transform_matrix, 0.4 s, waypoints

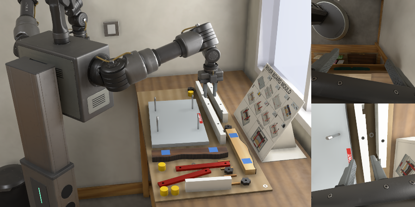R 613 -341 1012, -1 0 -100, 77 -63 -1, 35. L 400 290 1135, 0 0 -100, 85 53 0, 110. Base. Camera -973 -1284 1904, 69 56 -45, 61 -79 -4
right matrix: 0.634 0.773 -0.008 0.613 0.773 -0.634 0.002 -0.341 -0.004 -0.008 -1.000 1.012; gripper: 0.035
left matrix: -0.527 0.850 0.003 0.400 0.850 0.527 0.000 0.290 -0.001 0.002 -1.000 1.135; gripper: 0.110
base: 0.000 0.000 0.000

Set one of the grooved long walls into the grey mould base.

right matrix: 0.719 0.695 0.002 0.622 0.695 -0.719 0.003 -0.358 0.003 -0.001 -1.000 0.999
left matrix: -0.527 0.850 0.002 0.400 0.850 0.527 0.000 0.291 -0.001 0.002 -1.000 1.135
